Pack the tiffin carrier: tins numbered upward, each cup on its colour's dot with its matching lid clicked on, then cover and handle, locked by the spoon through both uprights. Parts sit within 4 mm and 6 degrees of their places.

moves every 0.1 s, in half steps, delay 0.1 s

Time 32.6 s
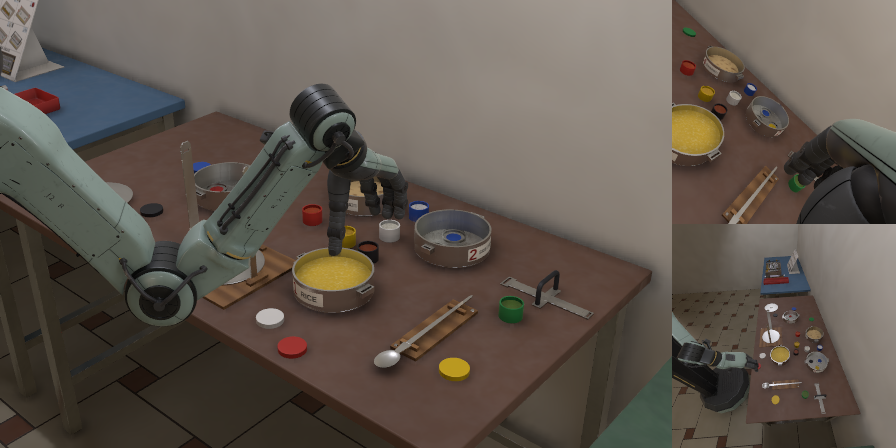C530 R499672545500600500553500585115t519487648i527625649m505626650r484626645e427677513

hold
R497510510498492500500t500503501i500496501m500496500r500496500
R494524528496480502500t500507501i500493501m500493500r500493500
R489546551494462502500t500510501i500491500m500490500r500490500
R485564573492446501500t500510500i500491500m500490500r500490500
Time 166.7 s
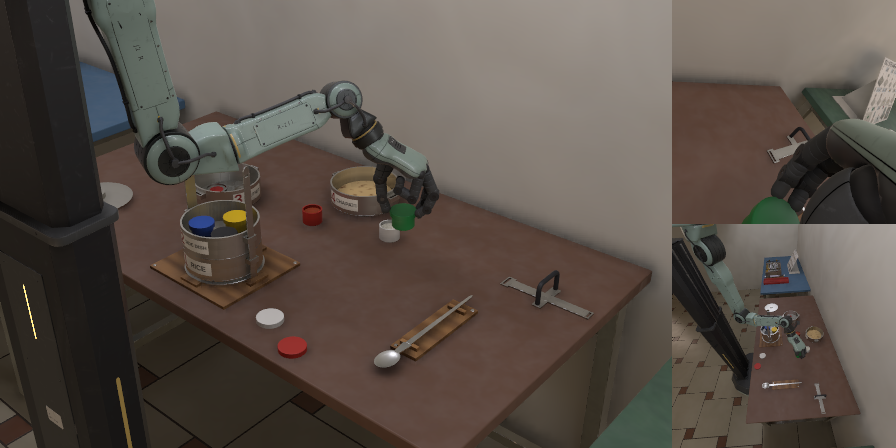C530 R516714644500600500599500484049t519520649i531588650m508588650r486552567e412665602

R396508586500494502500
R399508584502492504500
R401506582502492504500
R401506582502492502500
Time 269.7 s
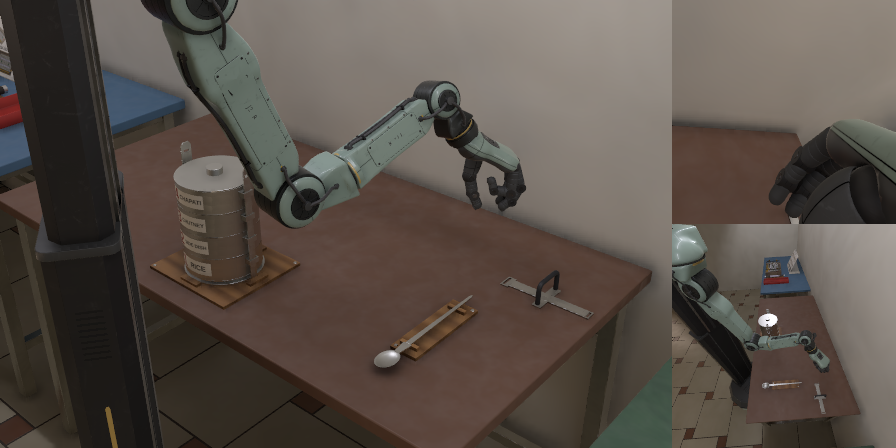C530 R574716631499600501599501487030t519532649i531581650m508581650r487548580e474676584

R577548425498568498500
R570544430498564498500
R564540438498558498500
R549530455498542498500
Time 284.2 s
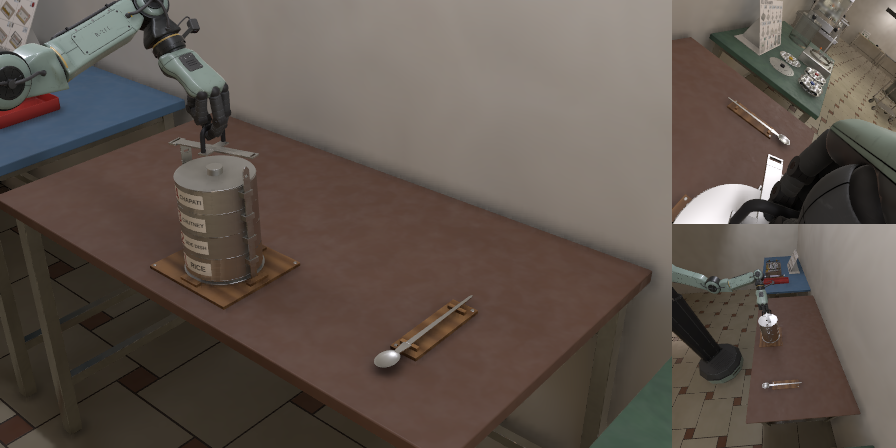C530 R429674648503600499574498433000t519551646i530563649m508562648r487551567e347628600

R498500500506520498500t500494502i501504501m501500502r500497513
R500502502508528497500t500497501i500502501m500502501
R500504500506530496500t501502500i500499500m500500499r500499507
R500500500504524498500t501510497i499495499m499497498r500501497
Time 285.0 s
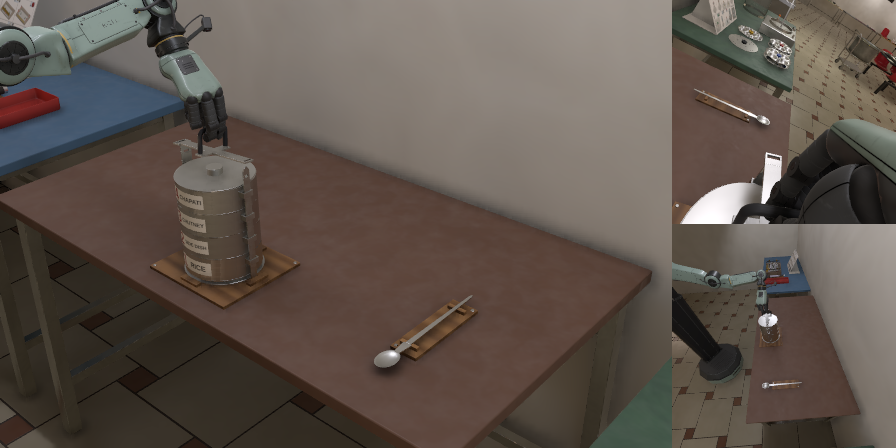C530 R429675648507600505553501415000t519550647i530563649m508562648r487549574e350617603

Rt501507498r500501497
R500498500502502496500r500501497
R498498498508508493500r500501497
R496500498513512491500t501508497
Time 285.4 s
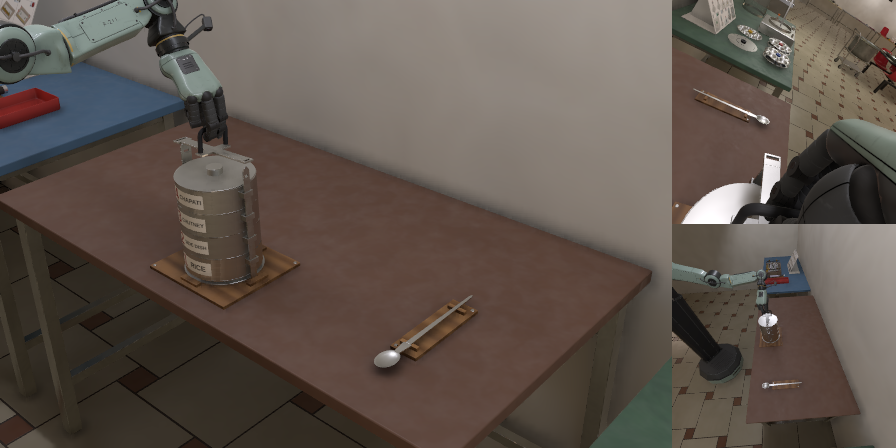C530 R429675649508599506552501415000t519550647i530563649m508561649r487550570e349621602

R496500496513512491500r500501498
R496500498508508493500r500502499
R498500500504504496500
R500500500
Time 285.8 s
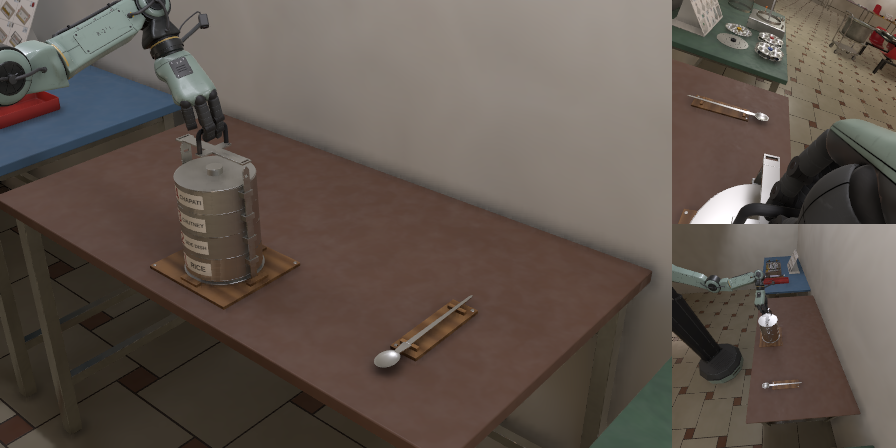C530 R428675648515598513546505411000t519551647i530563649m508561649r487551568e347627600

hold
hold
R500504500498502500500
R500510500498504500500
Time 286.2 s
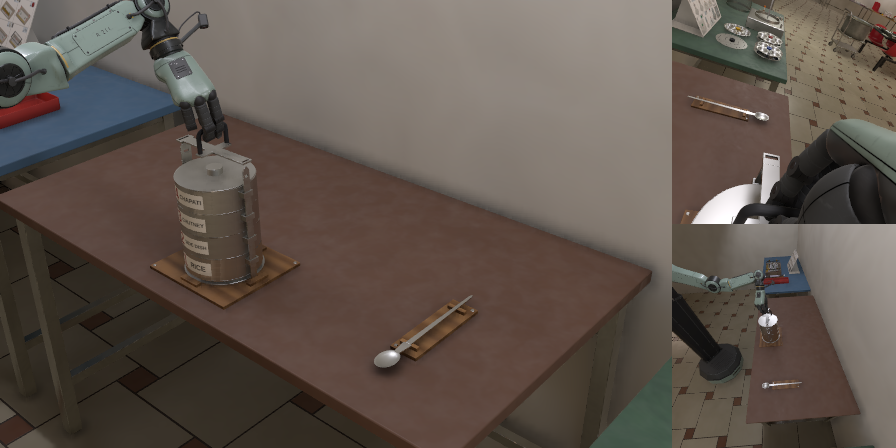C530 R429676648515598513545505411000t519551647i530563649m508561649r487552568e347626601

R500514500
R500514500
R500514500
R500512500
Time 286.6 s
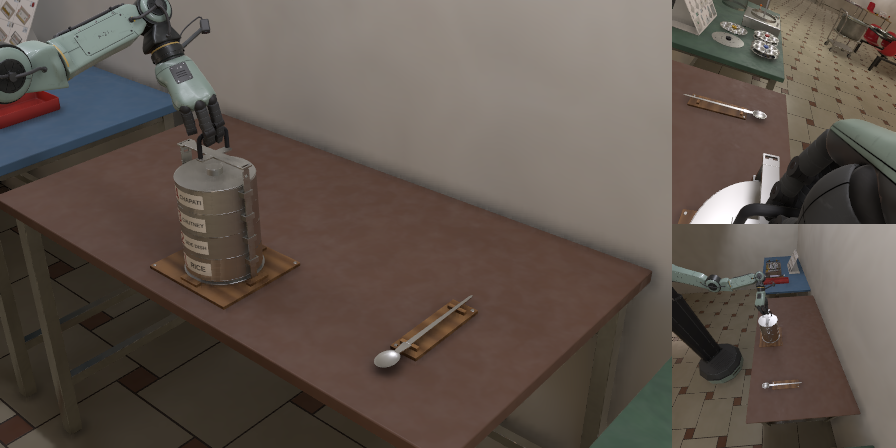C530 R429679648516598512544504410000t519551647i530563649m508561649r487552568e347625601

hold
R500500500
hold
hold
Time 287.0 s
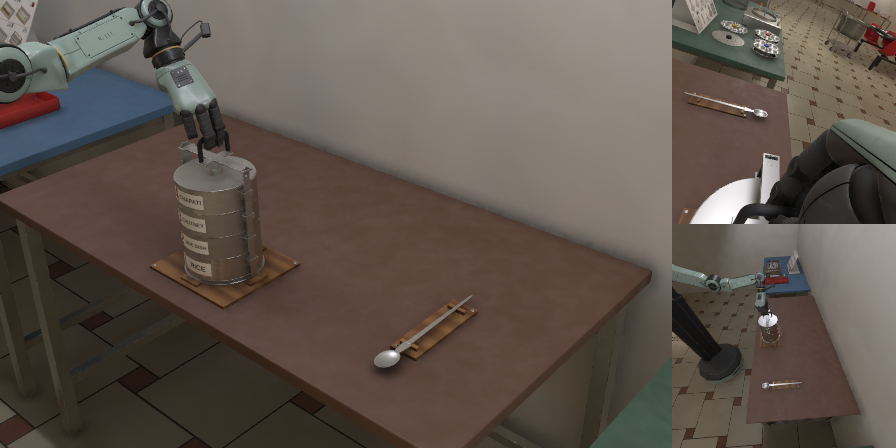C530 R429680649516598512544504410000t519551647i530563649m508561649r487552568e347625601

R500508498
R500516498
R500520500
R498518500
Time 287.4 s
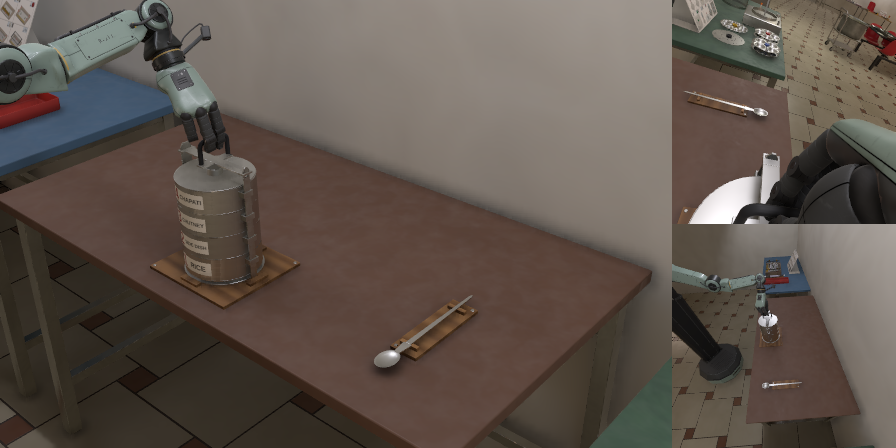C530 R429683648516598512544504410000t519551647i530563649m508561649r487552568e347625601

R498510500
hold
Ri499496499
hold
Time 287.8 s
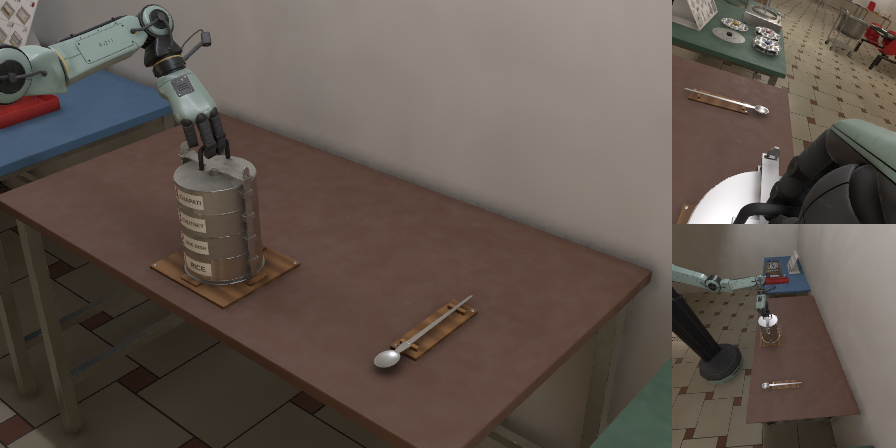C530 R428684648516598512544504410000t520551647i530563649m508561649r487552568e347626601

Rt501507498
Rt500501500i500499500m500502500r500498505
Rt500496501i500502500m500504500r500497508
Rt500492501i500506500m500507501r500497508
Rt500489501i501509500m500509501r500499506
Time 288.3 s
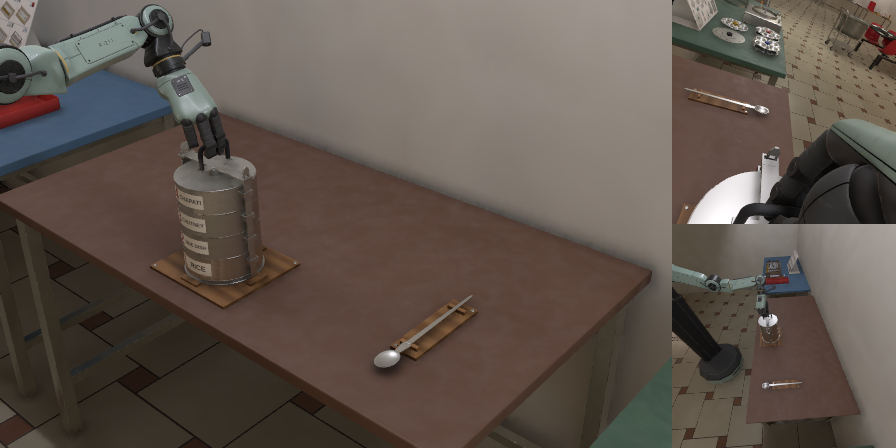C530 R428684648516598512544504410000t519547648i530565649m508566649r487549575e347626601

Rt500488501i501511501m500511501r500500504
Rt500488500i500511500m500511500
Rt500489500i500510500m500510500
Rt500494500
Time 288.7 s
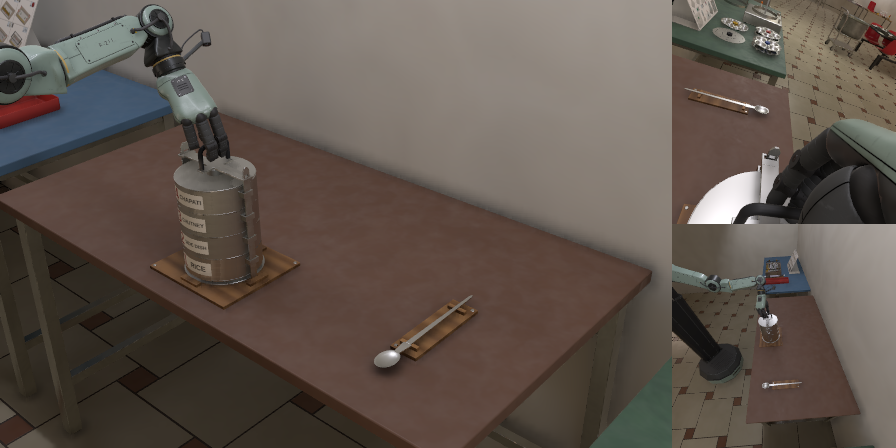C530 R428684648516598512544504410025t519534648i531578650m508578650r487549579e347626601

hold
Rt500501500i500500501m501500500
R500488500t500499500i500501500m500501500
R500468500
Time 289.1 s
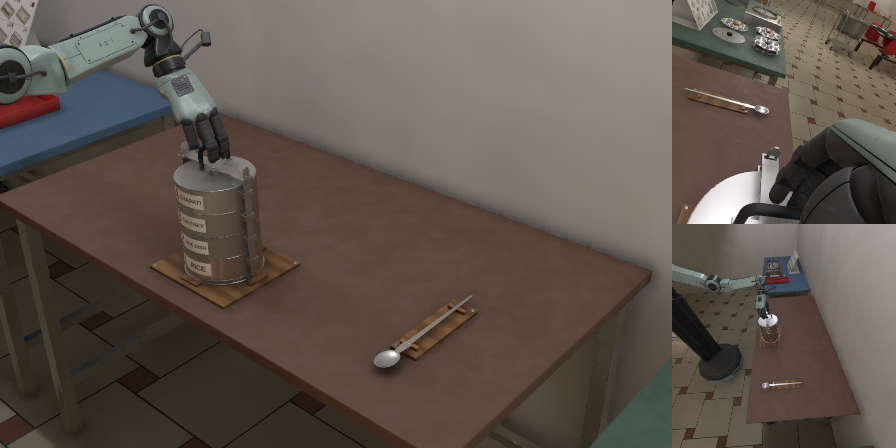C530 R428684648516598512544504410033t519530648i531582650m508582650r487549579e347626601

R498456498500500504500
R496456496498498506500m500501500
R493460492493492512500
R487468489489488519500
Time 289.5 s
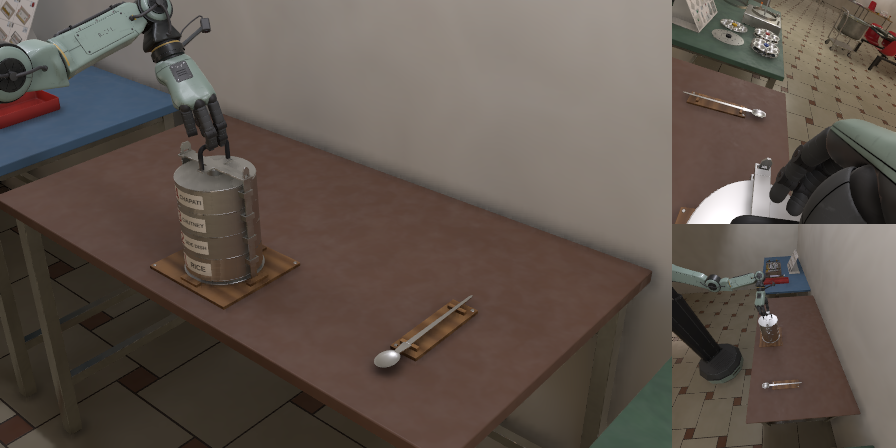C530 R427674647510599510546504411035t519529648i531583650m508584650r487549579e348624601

R487476489489488519500
R489484489491490515500
R492490494495494510500
hold
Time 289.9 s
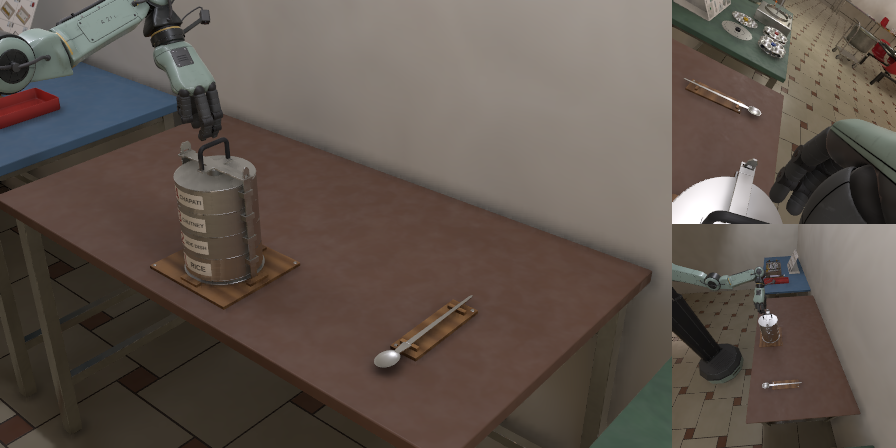C530 R424670645498600504552505415036t519529648i531583650m508584650r487549579e350621602

hold
R500498500498498500500t500499500i500501500
R498486506498490500500t500496500i500504500m500504500
R495478510500484502500t500494500i500506500m500506500
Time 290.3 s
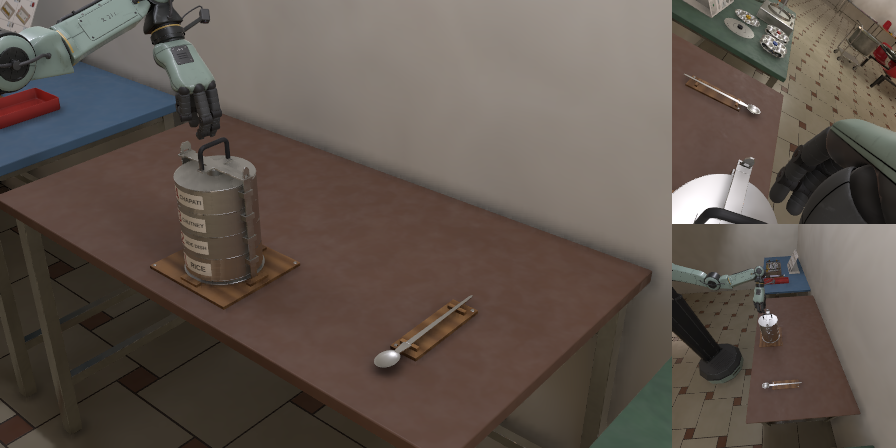C530 R424670645498600503554504416036t519529648i531584650m508584650r487549579e349621602

R496484508500488502500
hold
hold
hold
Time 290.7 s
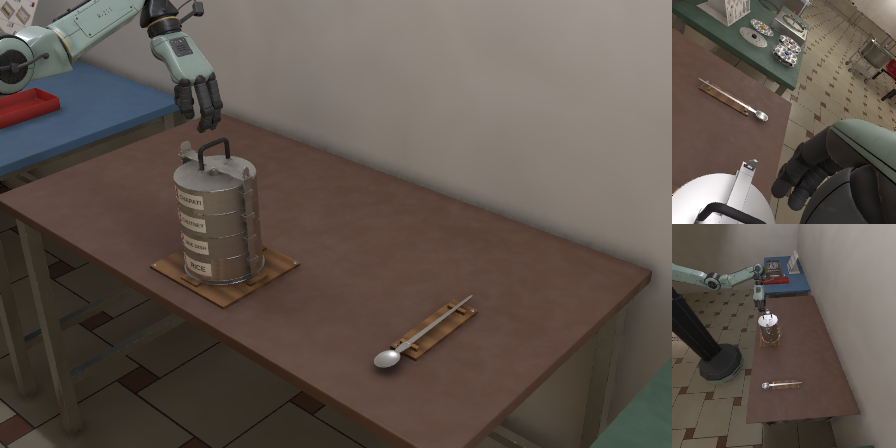C530 R423667647497600503559504420047t519523648i531589650m508590650r487549579e349622602

R500500498 B501500499
B506500496
B514500491
B521500485
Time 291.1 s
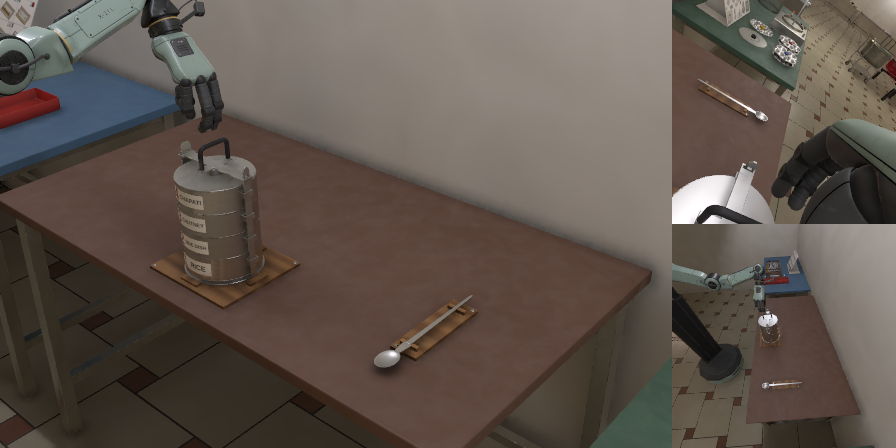C530 R427666645497600503558504419047t519523648i531589650m508590650r487549579e353622601

B528499480
B535499476
R504500496 B541499474
B546499469
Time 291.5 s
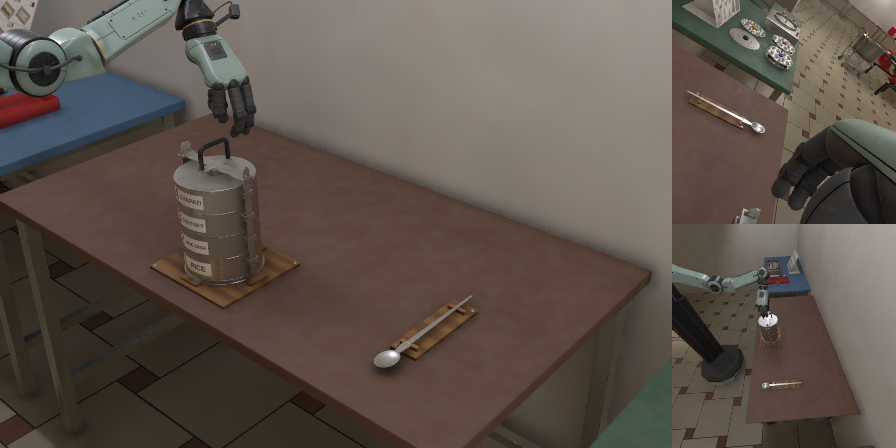C530 R450667637497600503552504415047t519523648i531589650m508590650r487549579e372622598

B550498465
R504502498 B554498462
B558498462
B561498460
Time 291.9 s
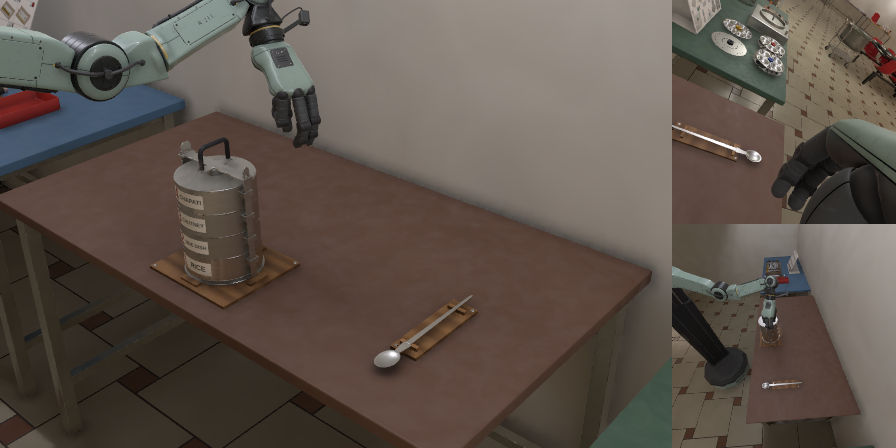C530 R481667622498600504544504410047t519523648i531589650m508590650r487549579e404622590

B562498458
B562497457
B562497457
B561497459
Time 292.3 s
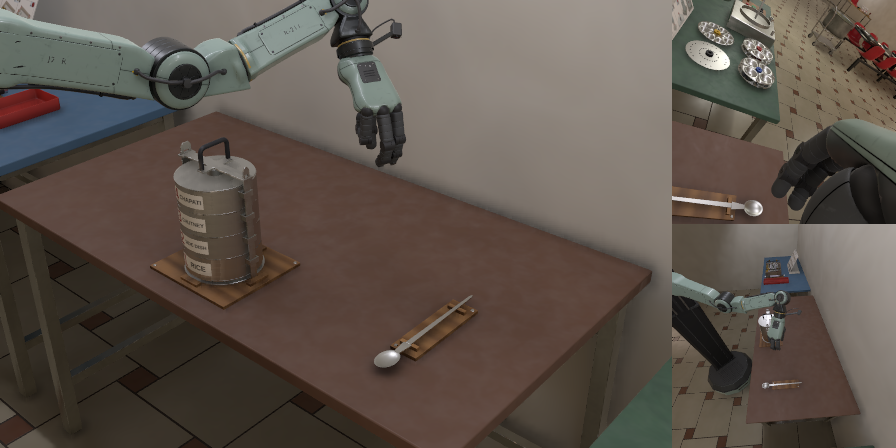C530 R524667594498600504530504405047t519523648i531589650m508590650r487549579e439622577

B559498461
B556498463
B553498464
B549498466
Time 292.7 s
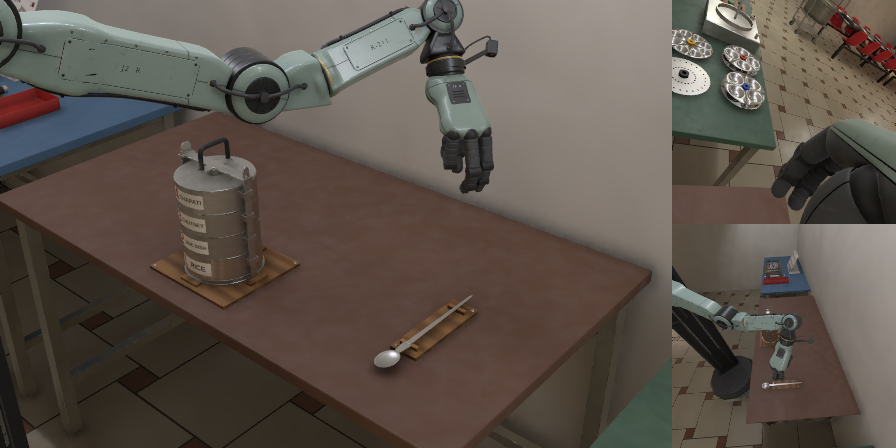C530 R555667568498600504518504402047t519523648i531589650m508590650r487549579e468622561

B544498471
B538499475
R496498502500500498500 B532499480
B525499483
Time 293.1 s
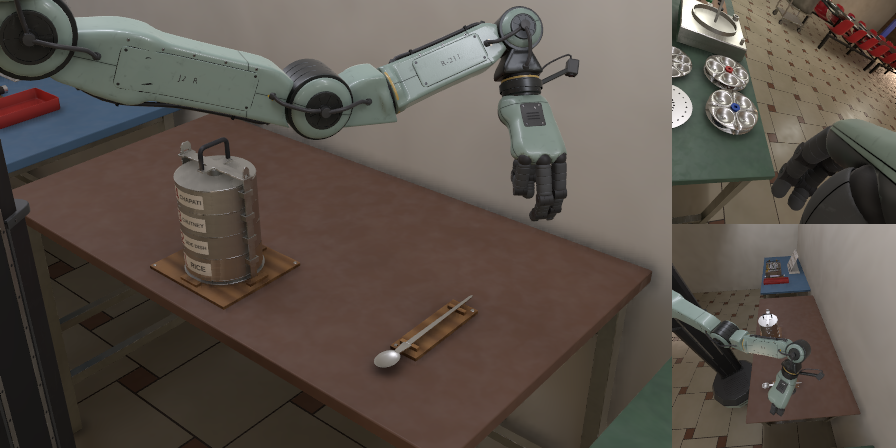C530 R575667548499600505510505401047t519523648i531589650m508590650r487549579e487622548

R496498504 B518499488
B510499493
hold
hold
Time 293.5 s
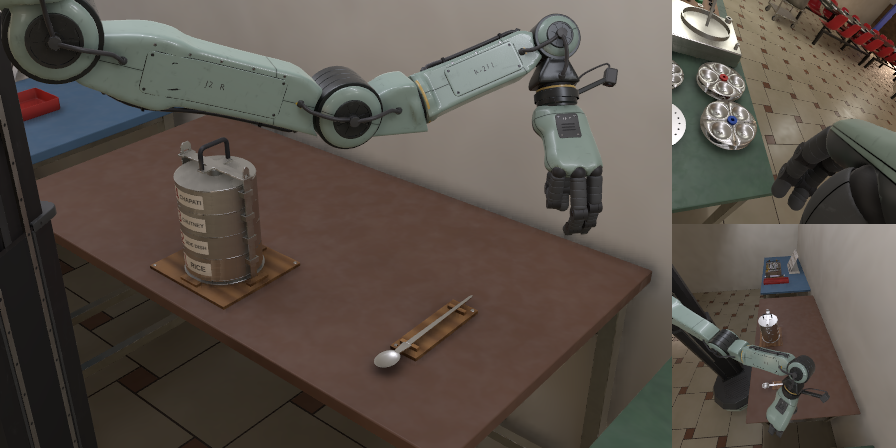C530 R581667542499600505508505400047t519523648i531589650m508590650r487549579e493622544

hold
hold
hold
hold
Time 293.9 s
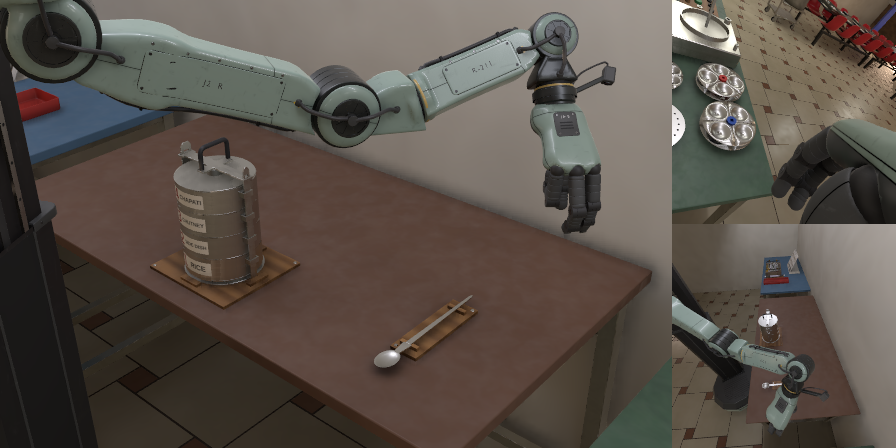C530 R580667542500600505508505400047t519523648i531589650m508590650r487549579e493622544

hold
hold
R488516503500494500500 B500500500
R474538506502488500500
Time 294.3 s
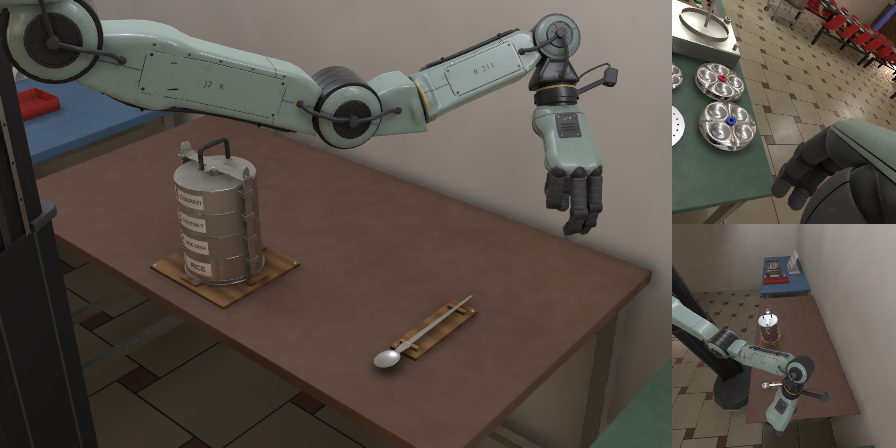C530 R580667542500600505508505400048t519523648i531589650m508590650r487549579e492625544

R457562511502482500500
R447576517502478500500
R439586520504474502500
R435590520504472502500
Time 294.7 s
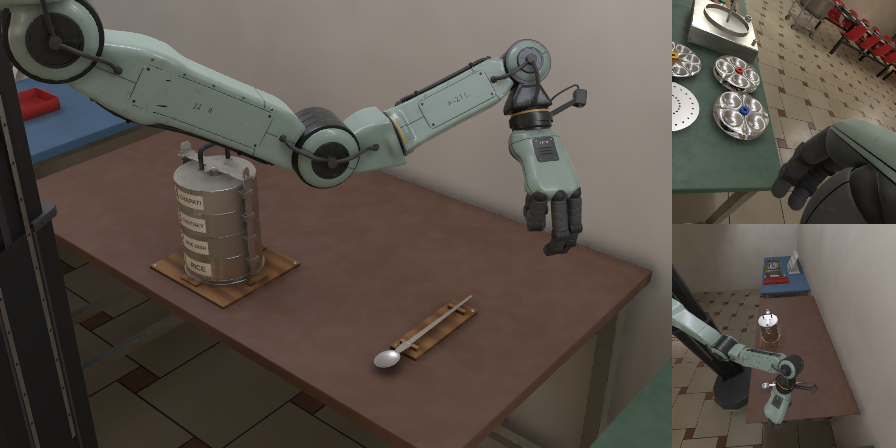C530 R570681545499600506523506403048t519523648i531589650m508590650r487549579e479646542

R431594520504470500500
R425594519504472502500
R417588521504474502500
R415584521504476502500
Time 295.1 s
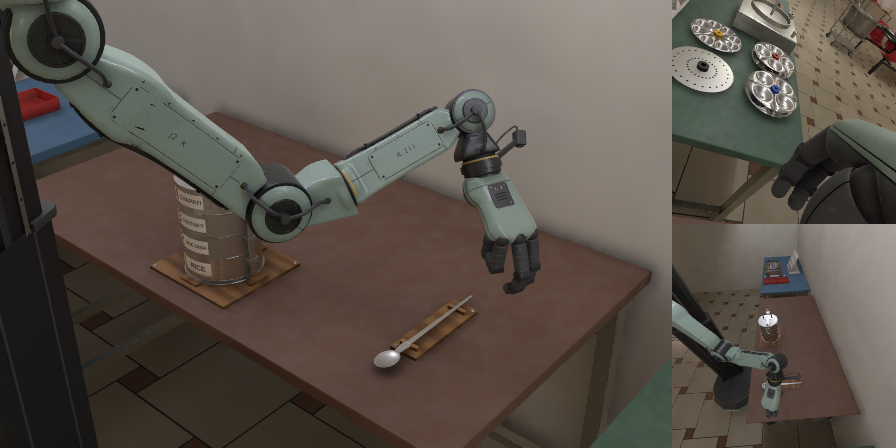C530 R554702550496600508544509411048t519523648i531589650m508590650r487549579e459665538

R411584520504478504500
R411582520504478504500
R411580520506478502500
R411580520506478504500
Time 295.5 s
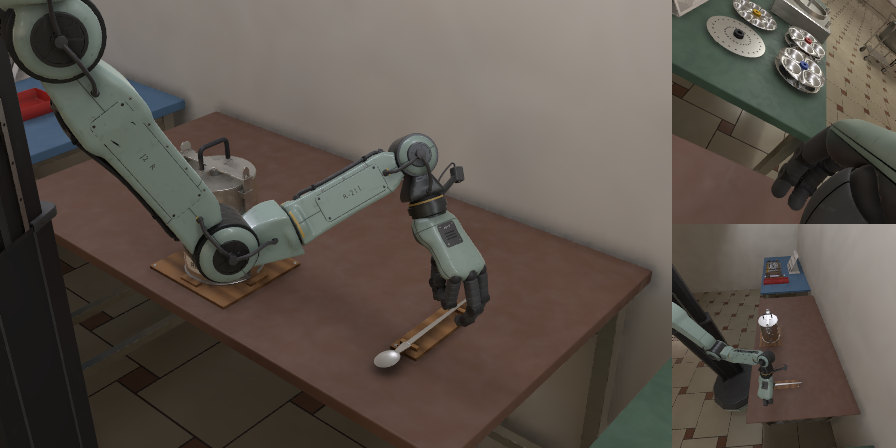C530 R534720555492599510559513420048t519523648i531589650m508590650r487549579e438677533

R415578519504480504500
R423570517504480502500
R441554512504484502500
R461536508502490502500
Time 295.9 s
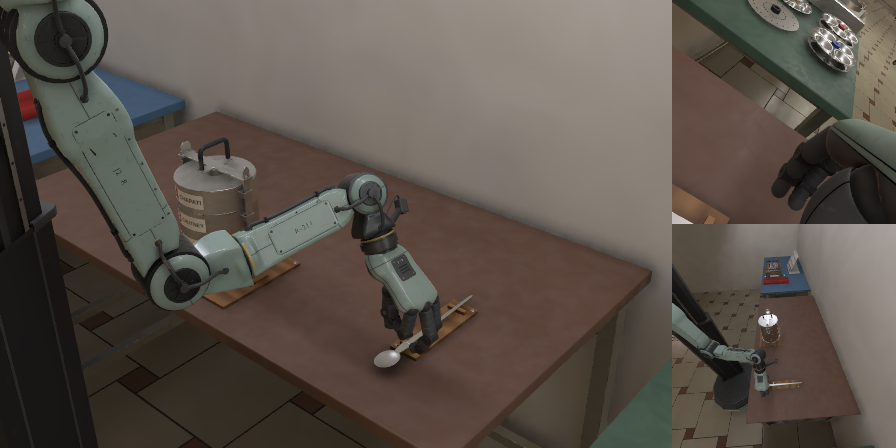C530 R514738559488599511571516432048t519523648i531589650m508590650r487549579e423682527

R480520505
hold
R500500500
hold
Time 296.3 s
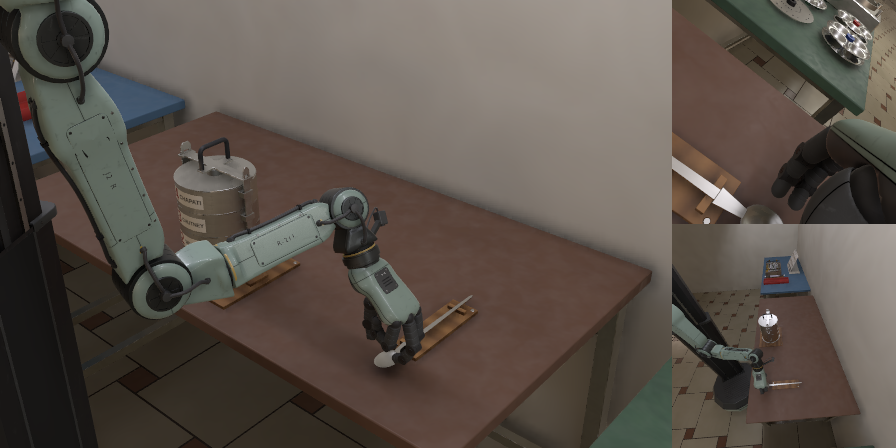C530 R512740560487599511572517433048t519523648i531589650m508590650r487549579e420683526

hold
R500510500502500500500
R500526500
R500534500
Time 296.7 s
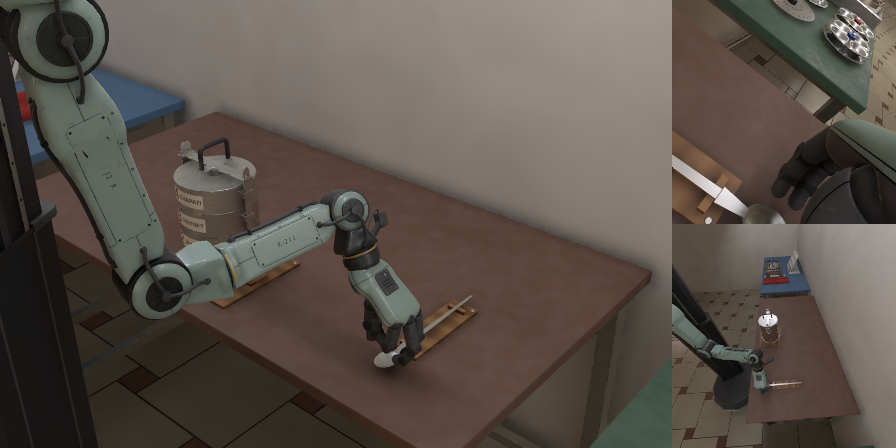C530 R512743560487598512572518433048t519523648i531589650m508590650r487549579e420683525

R502530500
R502524500
R500518498
R500512500
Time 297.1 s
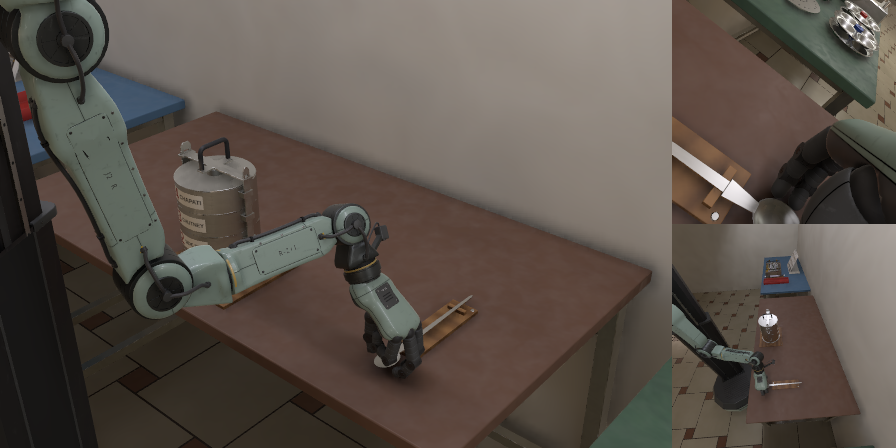C530 R512749560487598512572517433047t519523648i531589650m508590650r487549579e421683526

hold
R498504500
Rt500502500
Rt500505500i500497500m500496500
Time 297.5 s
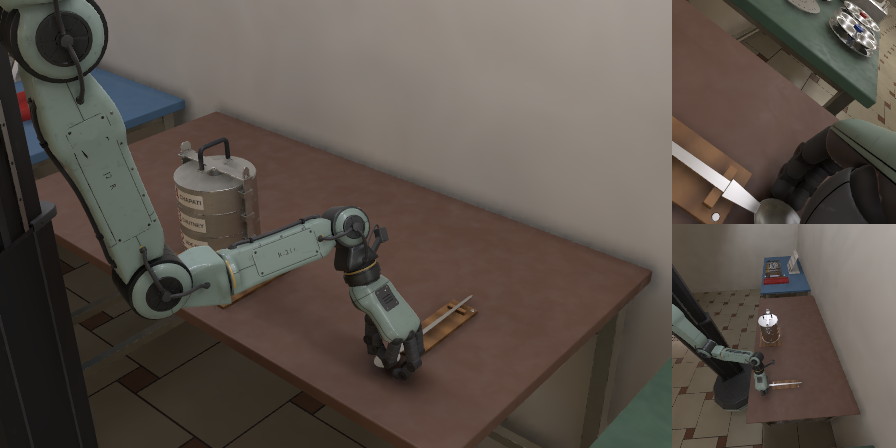C530 R512749560488599512572517433046t519524648i531589649m508589650r487549579e421683526

Rt500506500i500496500m500495500
Rm500495500
Rt500504500i500496500m500495500
Rt500503500m500496500
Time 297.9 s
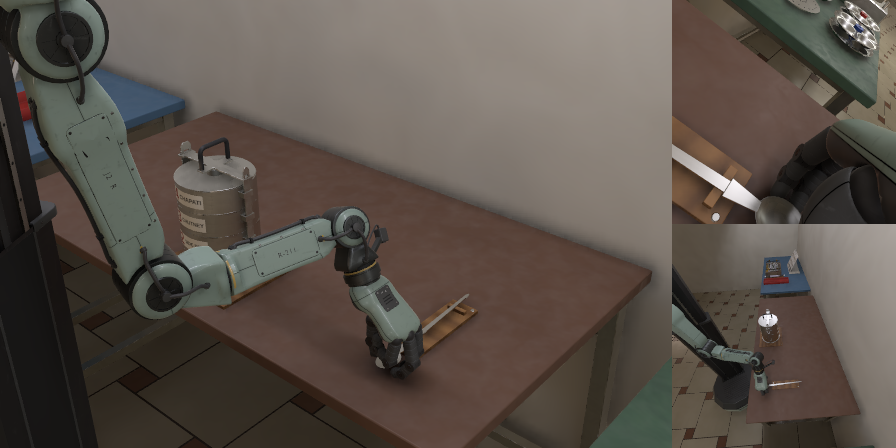C530 R512749560488599512572517433035t519529648i531584649m508583650r487549579e420683526

Ri500497500
Rt500499500i500501501m501500500
Rt501504499i499500500m500498499r500500499
Rt501510498i499497500m500495499r500500496
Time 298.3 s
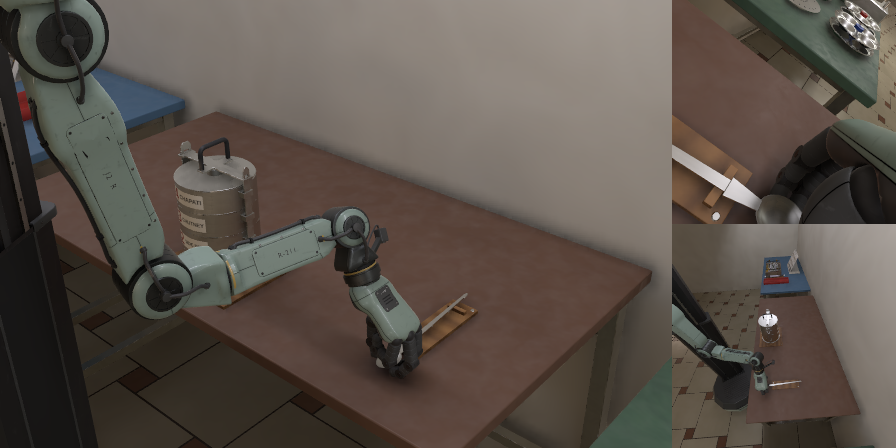C530 R512749560488599512572517433032t519531648i531582650m508581650r487549579e420683525

Rt501512497i499495499m500494498
R500500500502500504500t501510498m500495499r500500496
R502496498506500506500t500506499i500496499m500496499r500500497
R504494498509500509500r500500497
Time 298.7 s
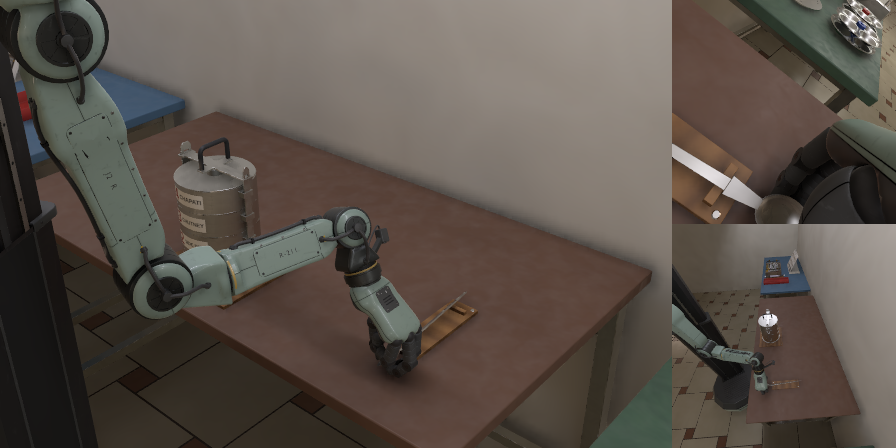C530 R512749560485598514572520433014t521543646i530577649m508575648r487549574e421683525

R502494498509500509500t500503500i500497500m500497500r500501497
R502494498507500508500r500501497
R502496500507500508500t500503500i500498500m500497500r500501497
R502498498509500511500t500503500i500497500m500497500r500501497
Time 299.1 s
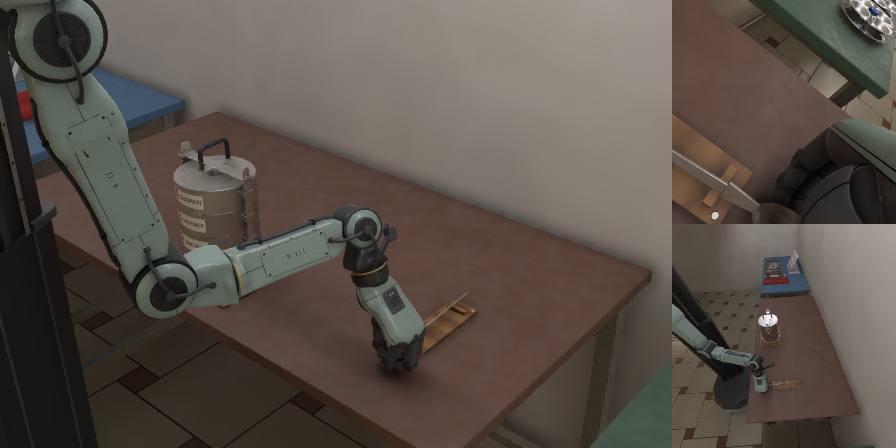C530 R512748560478595521570531435007t521546646i530574649m508572648r487550570e423682525

R502500496509500511500t500503499m500497499
R504498496511500513500t500504499i500497500m500496499r500501498
R504498496515500517500t500504499
R504498496515500517500
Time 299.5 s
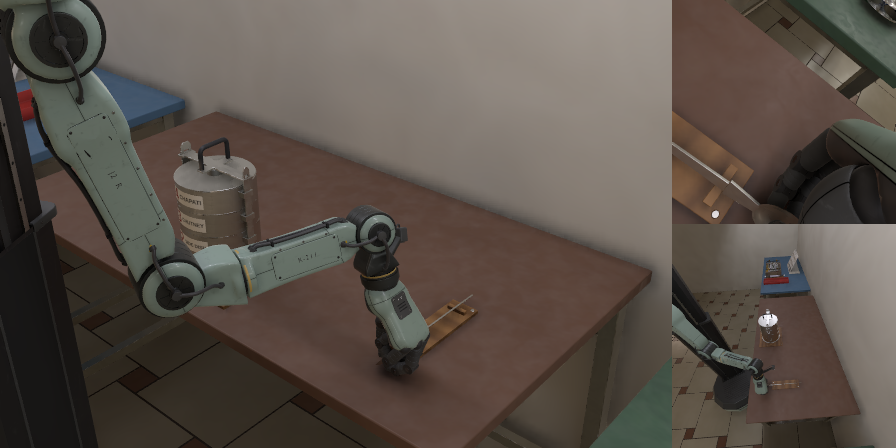C530 R512747559469590529566543438004t521547646i530571649m508570648r487551567e428681525

R502500498511500513500t500505499i500498499m499496499
R500498500508500506500
R500498500i500497500
Rt500506498m500496499
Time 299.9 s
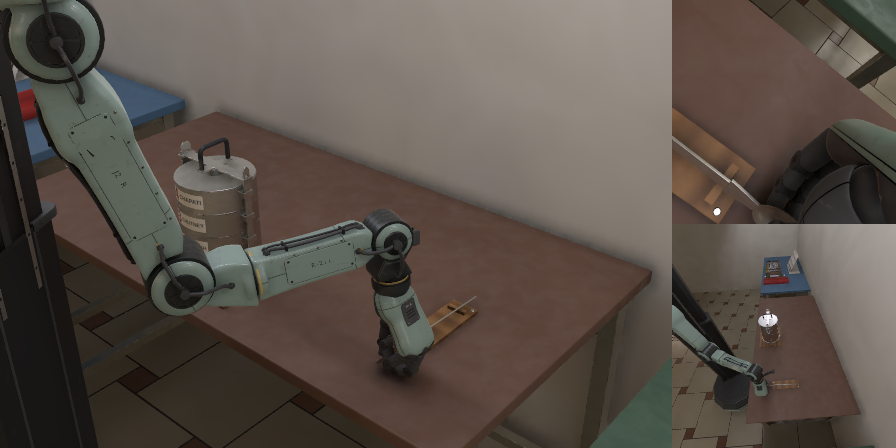C530 R512747559463586535563551441004t521547647i530571649m508569649r487551567e430681525

hold
Rt500507498i500497499m500495499
hold
hold
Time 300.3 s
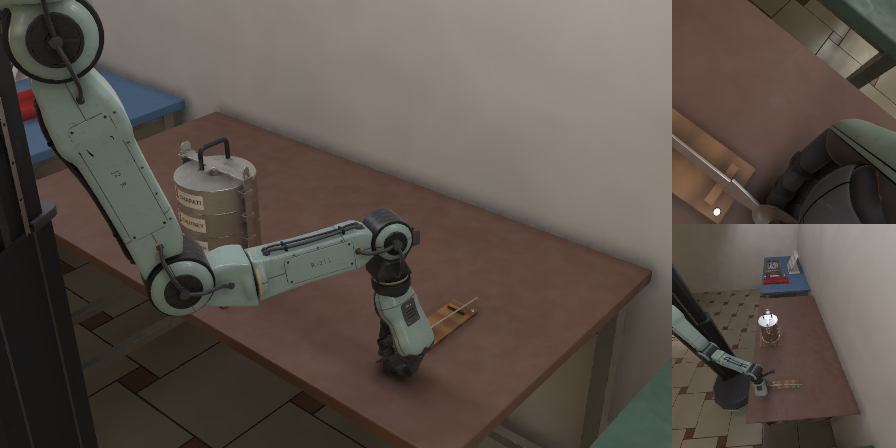C530 R512747559463586535563550441003t521547647i530570649m508568649r487551567e430681525

R502500498505500508500t500508498i499497499
R504500496517500519500
R506500494526500530500i499496499m500495498
R506500492534500536500
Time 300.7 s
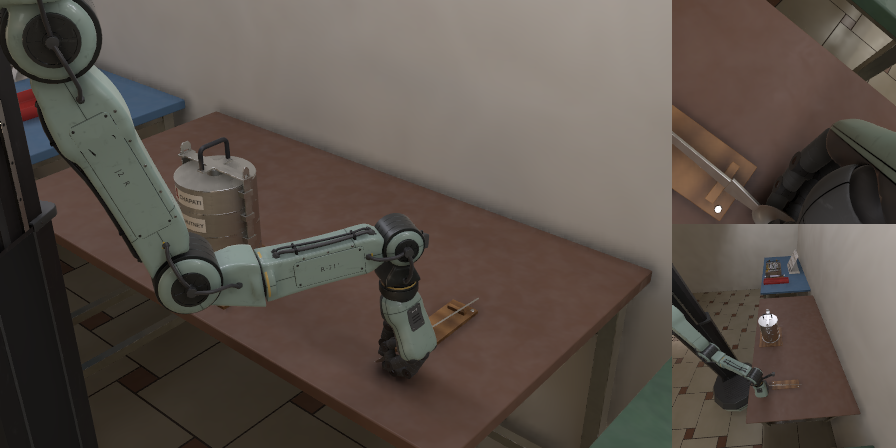C530 R512747559450573546553568450003t521547647i530570649m508568649r487551567e437679524

R506496492538500538500
R506488494536500538500
R506480496532500534500t500509497m500494498
R504472496528500530500
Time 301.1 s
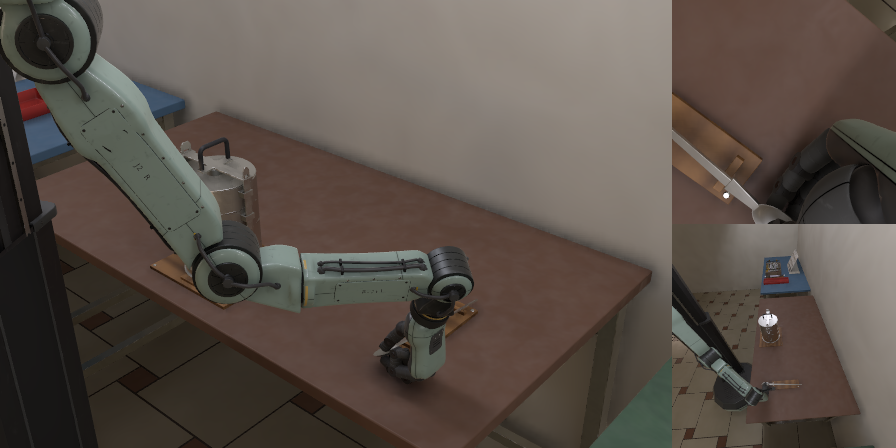C530 R513743559435545561533589469003t521547647i530570649m508568649r487551567e454671521

R502464496526500528500
R502456496522500525500
R502452496519500521500
R502460498513498513500
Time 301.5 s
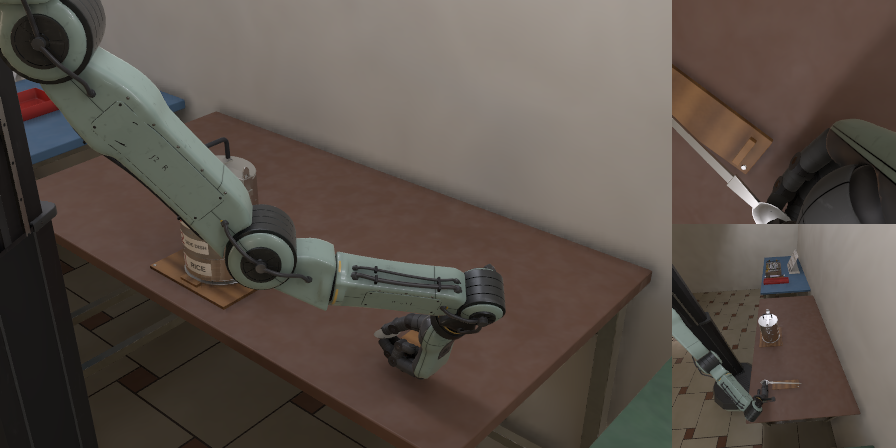C530 R513733559428520567515598486003t521547648i530571650m509567649r487551567e465664518

R500480500
hold
hold
hold
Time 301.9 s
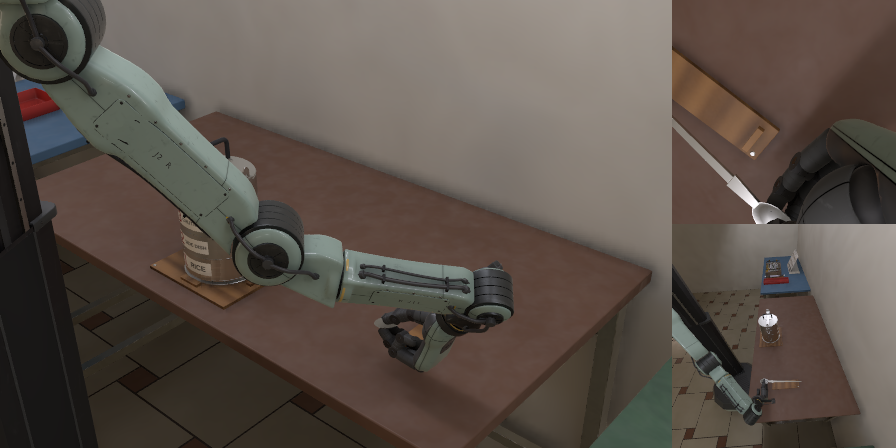C530 R513730559428517567513598488003t521547648i530571650m509567649r487551567e466663517

R500498506500488498500
R497498512500474494500
R493496522499456490500
R488494529497440486500
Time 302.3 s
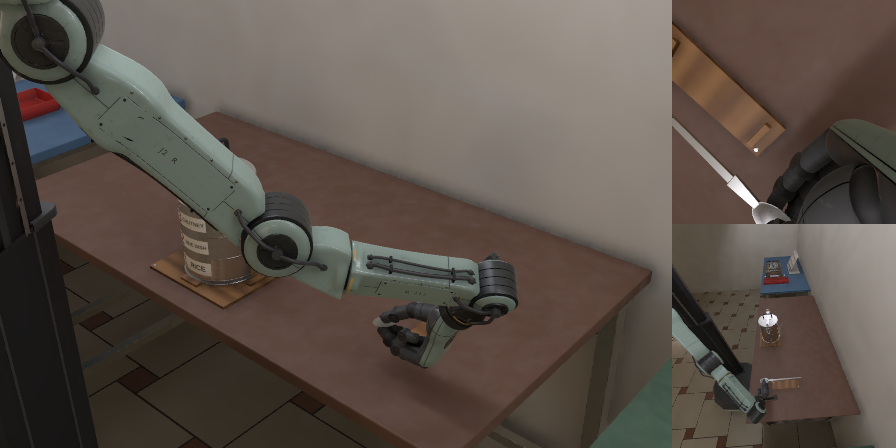C530 R511730560417520552519598492003t521547648i530571650m509567649r487551567e471659522

R488490533497432482500
R486490537497428482500
R486488537497428482500
R486488537497428482500
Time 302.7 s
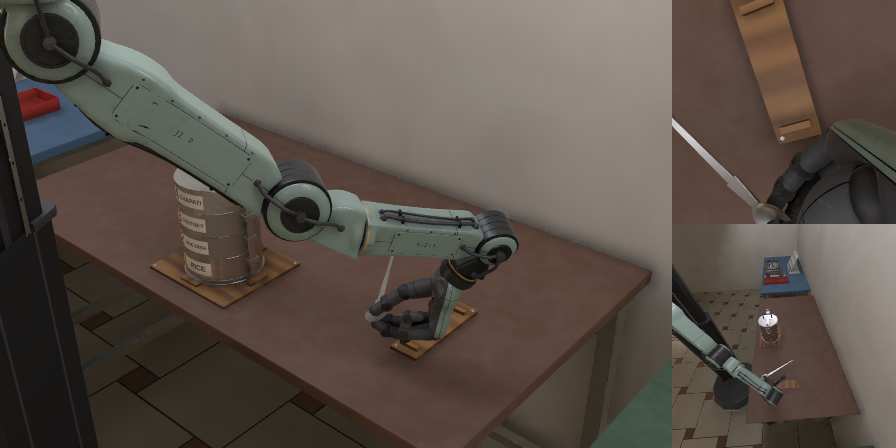C530 R508728567407535495535594506003t521547648i530571650m509567649r487551567e474653536

R486486537497426482500
R483484541499426484500
R480474559499426492500
R479462577498426498500
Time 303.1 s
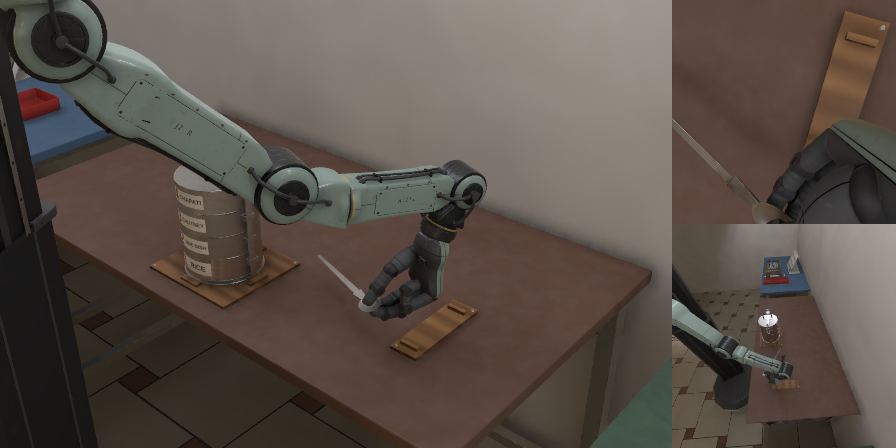C530 R505724576428543445534590526003t521547648i530571650m509567649r487551567e467654550

R487454587498426502500
R493450588498426502500
R495446586498426502500
R493448584498426502500t498510496m499497498
